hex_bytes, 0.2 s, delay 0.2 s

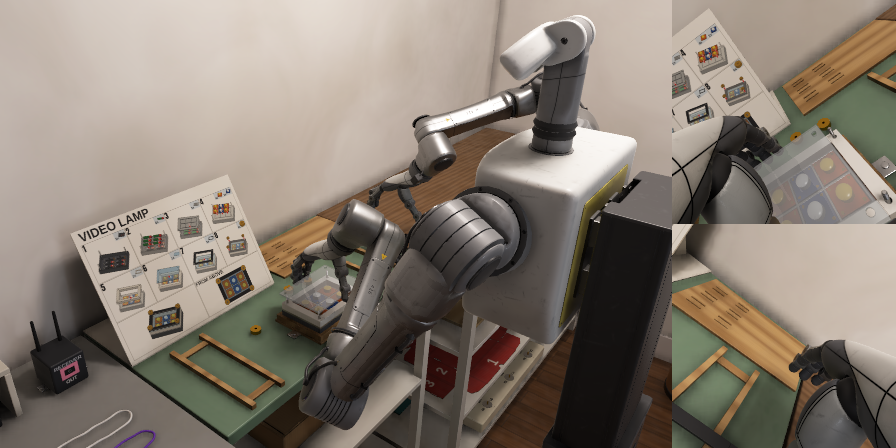R 160 707 1448, 0 100 0, -78 0 63, 104, tips 7 -24 126, 25 127 126, 7 126 126, -11 127 122. L -19 739 1154, 3 100 2, 78 -1 -62, 104, tips 8 13 131, 25 -117 132, 7 -116 133, -11 -116 130. Base. Camera 830, 0 45 89, 100 -1 0

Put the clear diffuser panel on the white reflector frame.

8008008008008008000008008008008008008008008008008008008008008008008008008000E7800800800800800800800800800800800800800800800
